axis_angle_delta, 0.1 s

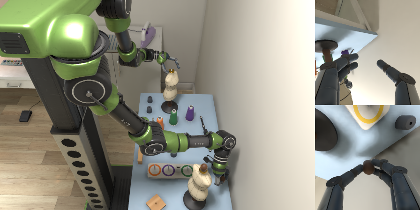R 578 -163 874, 27 -6 -96, 53 84 10, 15, tips 0 -17 144, 12 17 146, -12 15 146. L 359 573 935, 73 -48 -49, 68 58 46, 43, tips 0 31 145, 12 -29 146, -12 -29 147. Base. Camera 281 -705 1977, -2 68 -74, 100 3 0

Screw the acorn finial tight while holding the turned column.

right position: 0.0 0.0 1.4; gripper: 0.0; thumb: 0.0 1.2 -0.5; index: 0.0 -1.4 -0.5; middle: 0.0 -0.9 -0.3
left position: 0.0 0.0 1.3; gripper: 4.2; thumb: 0.0 -0.1 0.0; index: 0.0 0.0 0.0; middle: 0.0 0.0 0.0
base: 0.0 0.0 0.0
